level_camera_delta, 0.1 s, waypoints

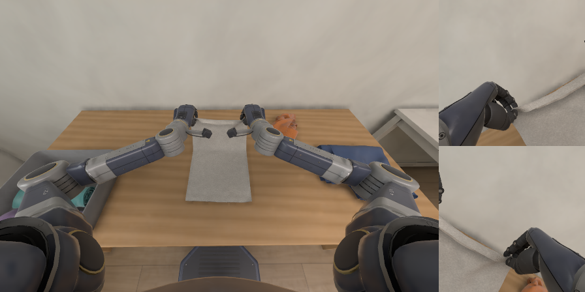R 108 428 487, -10 81 58, 1 -58 81, 0, tips 13 40 125, 25 50 126, 4 53 126, -13 47 122, -28 49 110. L -108 428 485, 10 81 58, 1 58 -81, 0, tips 16 -44 122, 22 -60 126, 4 -56 125, -12 -52 121, -27 -54 109. Base. Head 0 52. Camera 1423, 0 79 62, 100 0 0

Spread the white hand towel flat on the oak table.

R500526526500501500500t505529486i494484492m501491495r500500500l500500500 L500526526500500500500t502480490i499516494m500507497r500500500l500500500 B500500500 E501500
